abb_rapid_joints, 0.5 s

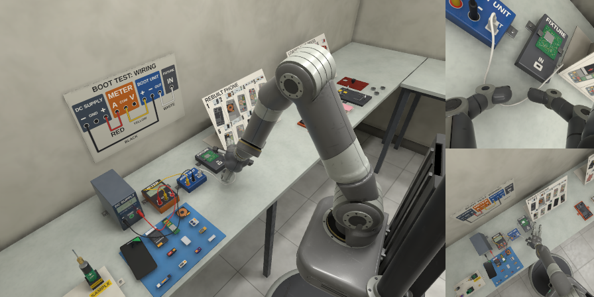R joints -11 23 -27 134 -16 -12 85, 572 -148 886, 53 -22 -82, 19 -91 37, 22, tips 0 -24 158, 30 125 157, 0 22 160, -30 124 157. Torso joints 718. Base. Camera 84 592 1721, 43 -64 -63, -85 -52 -6
MoveAbsJ [-10.9,22.8,-26.6,134.4,-16.4,-12.0,85.1], vmax, fine, tool0;
g_MoveTo 22.2;
Set_thumb [0.0,-23.8,158.1];
Set_index [30.3,124.9,156.8];
Set_middle [0.0,21.7,160.0];
Set_ring [-30.3,124.4,157.1];
Set_torso [718.0];
Set_base [0.0,0.0,0.0];

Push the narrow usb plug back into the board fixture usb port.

MoveAbsJ [1.3,20.4,-9.6,126.1,-26.1,23.1,68.5], vmax, fine, tool0;
g_MoveTo 22.0;
Set_thumb [0.0,-24.2,158.0];
Set_index [30.3,125.2,156.9];
Set_middle [0.0,21.6,160.0];
Set_ring [-30.3,124.5,156.9];
Set_base [0.2,0.0,0.0];
